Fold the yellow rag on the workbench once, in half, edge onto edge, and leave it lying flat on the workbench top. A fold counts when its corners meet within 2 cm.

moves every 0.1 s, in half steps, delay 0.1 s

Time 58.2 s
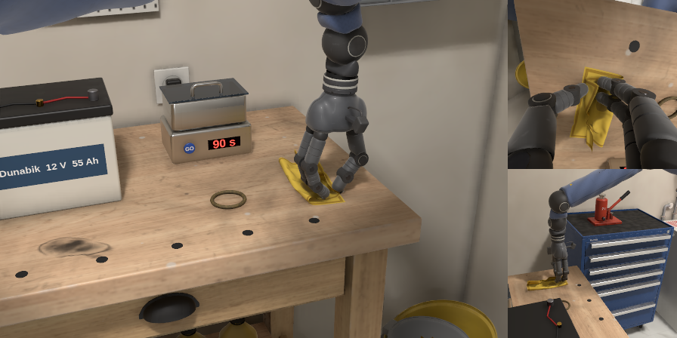C525 R531627511494600498407494464014t500481676i515518678m485518678e550490415

hold
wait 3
R497498499
R497500499502502499500
R495502497501502497500t500497500i500502500m500502500
R495502497501500497500
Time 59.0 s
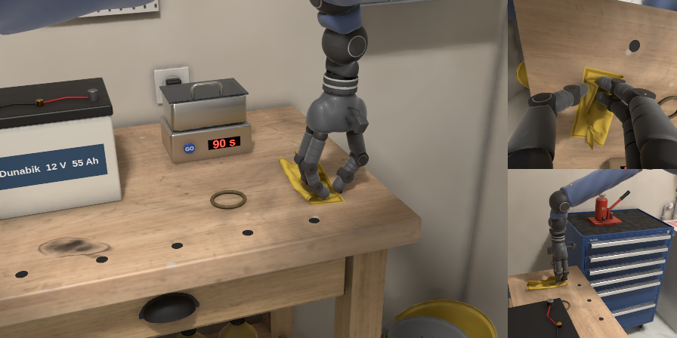C525 R531628511495600498407494465015t500481676i515518678m485518678e550491415

R493500498t500494500i500504500m500505500
R492500496t500494501
R492498496499500498500t500491501i500505500m500505500
R493500498t500492501
R492500496t500490501i500505500m500505500
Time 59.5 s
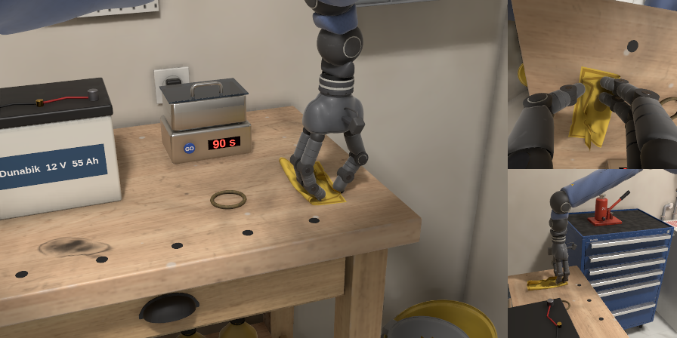C525 R530628510496600499407496465028t500474676i515524678m485524678e550490415

R492500496502500499500
R492500496t500491501i500505500m500505500
R492500496t500492501
R493500498t500492501i500504500m500504500
R493500498t500493501i500503500
